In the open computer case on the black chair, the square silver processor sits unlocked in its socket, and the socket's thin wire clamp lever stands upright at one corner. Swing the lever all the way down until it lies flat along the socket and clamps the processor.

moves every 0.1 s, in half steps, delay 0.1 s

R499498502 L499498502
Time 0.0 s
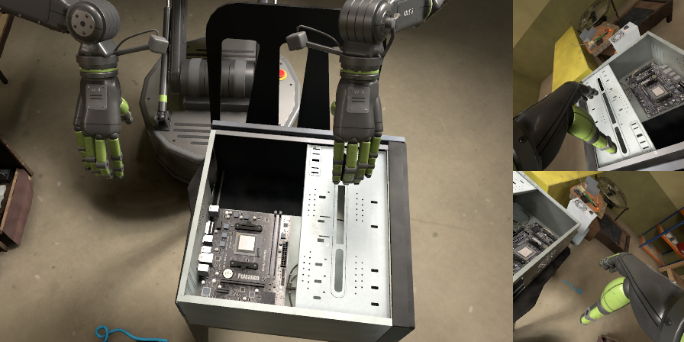C560 R434678362500600499495499400096t515488623i521606624m504606625r487607622l472604602e365618416 L531674357499600500506500600096t515512623i521394624m504394625r487393622l472396602e578655437

Rt507504501i500503499m500501500
Rt537527501i501509496m500509499r500504499
Rt558557487i503525486m500522495r499513495l497504497
Rt551582467i505530479m500539482r497528485l494509493
Rt511588453i505530475m500536479r496531480l490516486
Rt486562463i503516485r496522484l491516485
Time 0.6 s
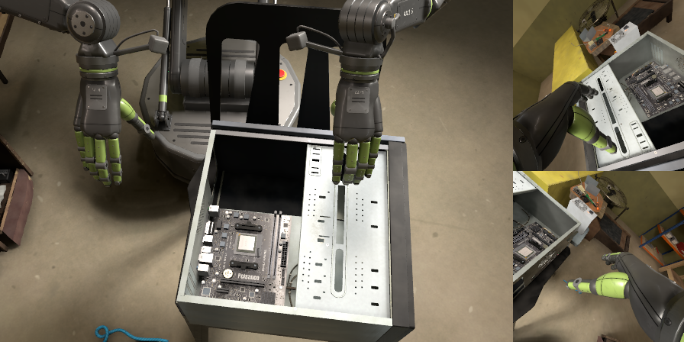C560 R434678362500600499495499400082t564524619i523621617m504622623r487615619l471605602e365618416 L531674357499600500506500600096t515512623i521394624m504394625r487393622l472396602e578655437

Rt480533480i501505495r498509492l494508492
Rt490510495i499499501m501499500
Rt495494506i493475519m500477515r500491507l499499500
Rt492479512i491443526m500425517r502445520l502477512
Rt481466511i493422519m501400482r506407496l510439505
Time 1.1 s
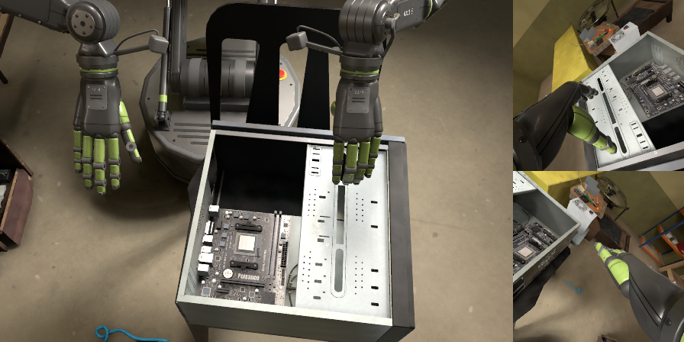C560 R434678362500600499495499400025t560599578i524634608m504646609r483640602l462616593e365618416 L531674357499600500506500600096t515512623i521394624m504394625r487393622l472396602e578655437

Rt467459500i497439506m502421455r507415461l515425476
Rt465458497m502465455r504453447l512448456
Rt468458496i500490498
Rt470458492i499494498l503498487
Rt473459491m500500498r500500497l501500495
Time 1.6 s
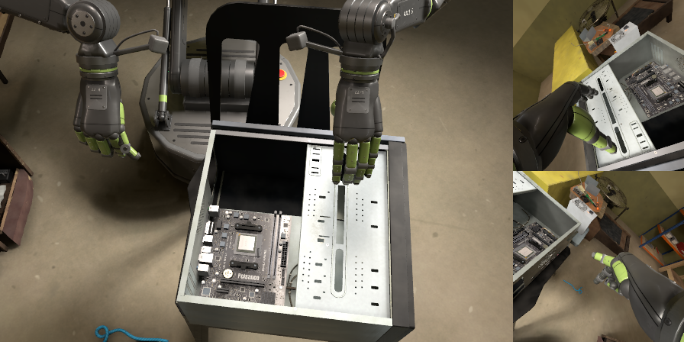C560 R434678362500600499495499400000t552587590i515560628m506544576r490540569l477538564e365618416 L531674357499600500506500600096t515512623i521394624m504394625r487393622l472396602e578655437

R515498494499498502500t474460491i498495499 L507490500
R540496483496494502500i498497499 L520478500
R563494473496492502500t490467494i498497499 L533468500
R575494467496490502500t495488498 L540460500
R582494462495490504500t496493499 L544456501
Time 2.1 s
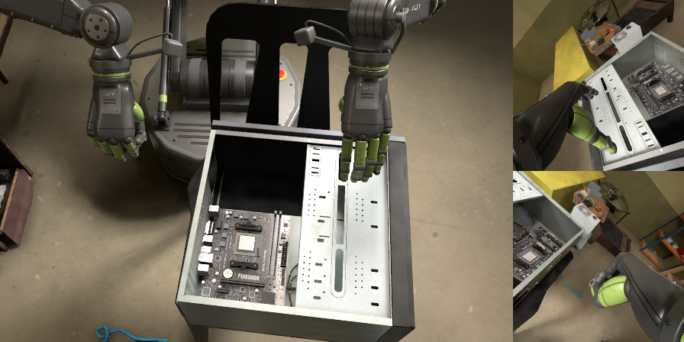C560 R442678359499600498498498400000t530551582i517551625m506544574r490540566l478538560e372618412 L535671357499600500506500600096t515512623i521394624m504394625r487393622l472396602e580652437

R587494461494490505500t499497499 L546452499
R591494459492488504500t498497499i498498499 L548450499
R593494457493488502500t498499499i499499500 L548448499
R593494457493488502500t498499500 L547452501
R591496459492488504500t497500500 L544456501
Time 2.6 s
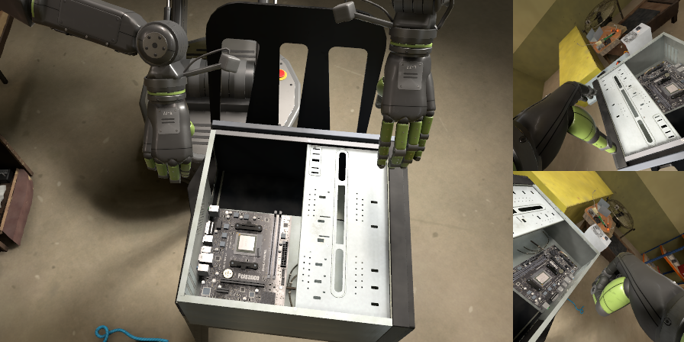C560 R466677347495600493509493401000t525544580i517549625m506544574r490540566l478538560e396618404 L548658356499600500506500600096t515512623i521394624m504394625r487393622l472396602e584645439

R587500461492488504500i499500500 L540460500
R582502462493490502500e592532504 L533464500
R571506466493490502500i499501500e586538510 L520476500
R562510471496492502500t499501500i500499500 L506488502
R543506480496494502500i500499500
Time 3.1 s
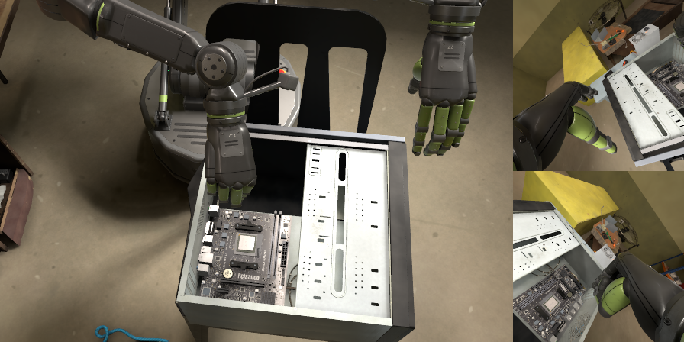C560 R490677335492599487520489403000t522544580i517548625m506544574r490540566l478538560e421623403 L558649356499600500506500600096t515512623i521394624m504394625r487393622l472396602e586640439

hold
hold
Ri500501500
R497498500
hold
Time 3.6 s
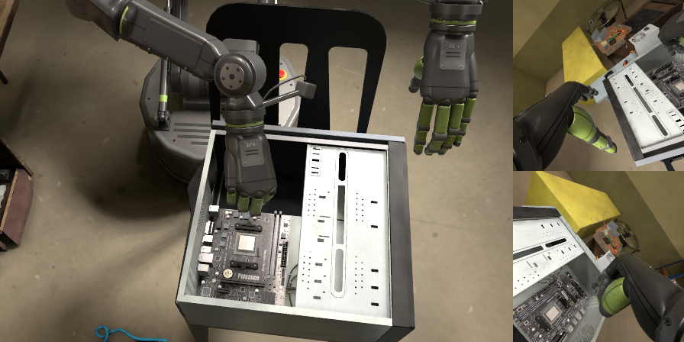C560 R495678332491598485522487403000t521544580i517547624m506544574r490540566l478538560e429625405 L558649356499600500506500600096t515512623i521394624m504394625r487393622l472396602e587640439

hold
Ri500502501 L499496502
hold
L498496503
hold
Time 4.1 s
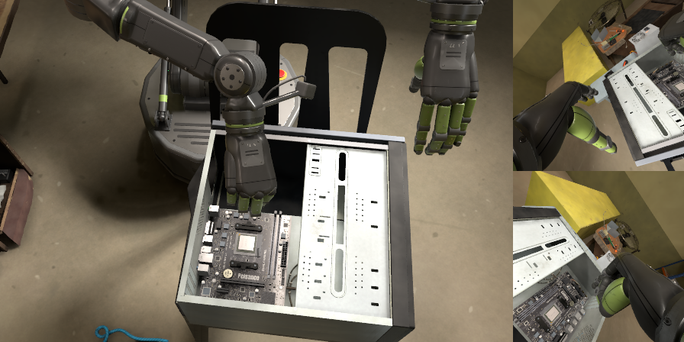C560 R495678332491598485522487403000t521544580i518548625m506544574r490540566l478538560e429625405 L558649356499600500506500600096t515512623i521394624m504394625r487393622l472396602e587640439

hold
R499498502 L499498502
R499506502e502508501 L499504502e500510500
R498518503e502522501 L499518502e500524500
R498532503e502534501 L499532502e500534500
R499542502e504542501 L497540500e500540503
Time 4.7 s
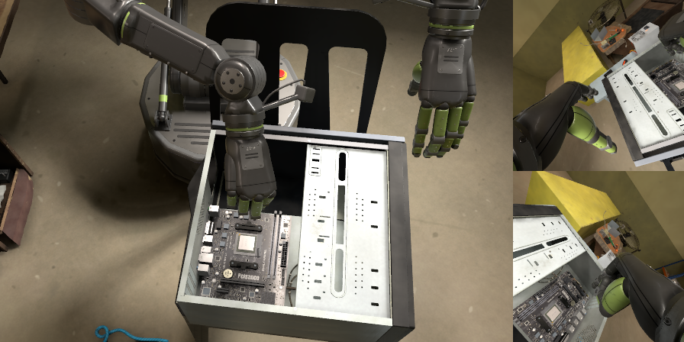C560 R495681332491598485522487403000t521544580i518548625m506544574r490540566l478538560e429627405 L559652356499600500506500600096t515512623i521394624m504394625r487393622l472396602e587642439

R499546502e504544501 L499544502e502542504
R499542502e503544500 L499544502e500544503
R499540502e502544501 L498542503e500544503
R499540502e502544501 L496538502e500542503
R499538502e502542501 L499536502e500540500
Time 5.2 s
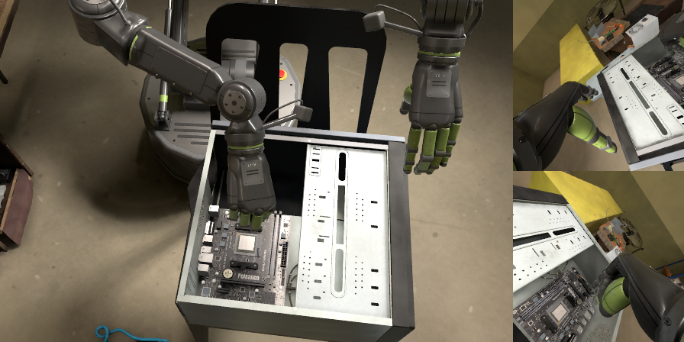C560 R495693332491598485522487403000t521544580i518548625m506544574r490540566l478538560e429639405 L558664356499600500506500600096t515512623i521394624m504394625r487393622l472396602e587654440

R499536502e502540501 L499536502e500542500
R499536502e502540501 L499536502e500542500
R499538502e502542501 L499538502e500542500
R499540502e502544501 L499540502e500544500
R499542502e502544501 L499542502e500544500
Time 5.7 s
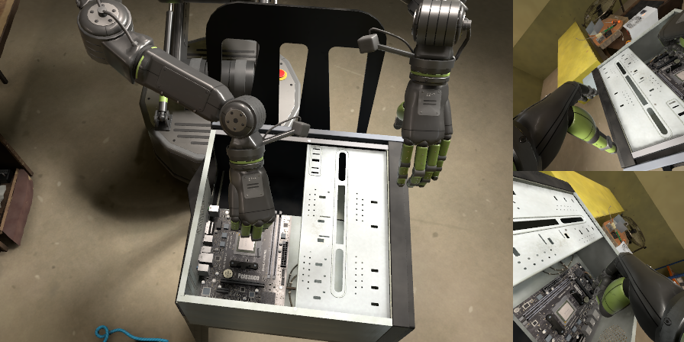C560 R495704332491598485522487403000t521544580i518548625m506544574r490540566l478538560e429650405 L558675356499600500506500600096t515512623i521394624m504394625r487393622l472396602e587665440

R499536502e502542501 L499536502e498544499
R499526502e500536500 L499526502e498538496
R499514502e500522500 L497514500e500522497
L497502500e500510500
L499496502
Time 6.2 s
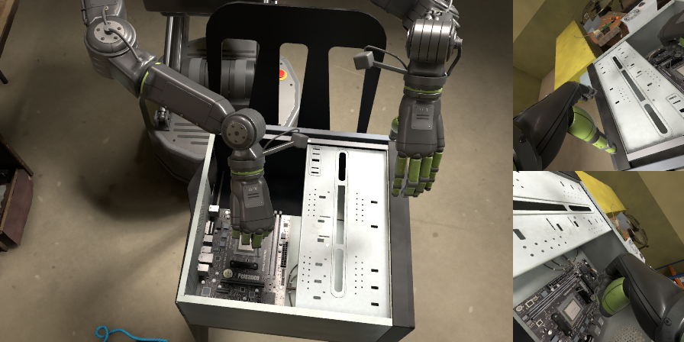C560 R495714332491598485522487403000t521544580i518548625m506544574r490540566l478538560e429660405 L558684356499600500506500600096t515512623i521394624m504394625r487393622l472396602e587675439

hold
hold
hold
R509510492500500490500
R520522483499498482500
R516536485500498480500
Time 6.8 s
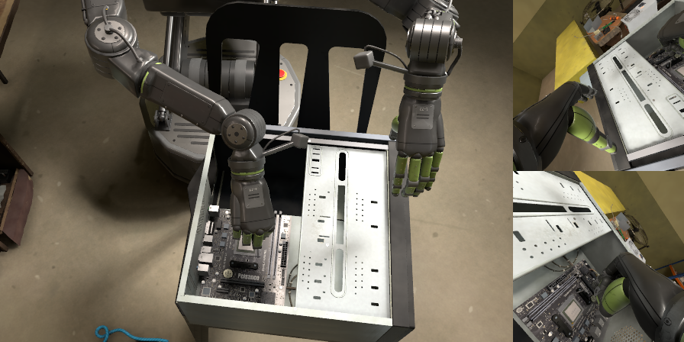C560 R496714332494599485522486403000t521544580i518548625m506544574r490540566l478538560e430661405 L558684356499600500506500600096t515512623i521394624m504394625r487393622l472396602e586675439

R509542492500500483500
R497542498500500487500
R489534502
R478516503500500507500
R472502504500500517500
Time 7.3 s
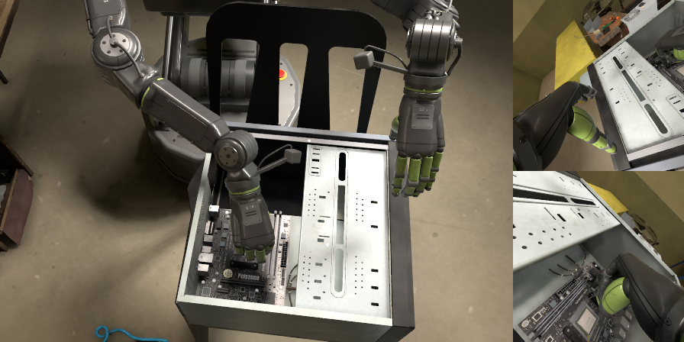C560 R498725329507599485521484404000t521544580i518548625m506544574r490540566l478538560e429668406 L558684356499600500506500600096t515512623i521394624m504394625r487393622l472396602e586675439

R469498504499500522500
R466500505499500522500e498502499
R469504504499500522500e500510503
R469508504500500520500e504508501
R472512504498500519500i499498499e503506502
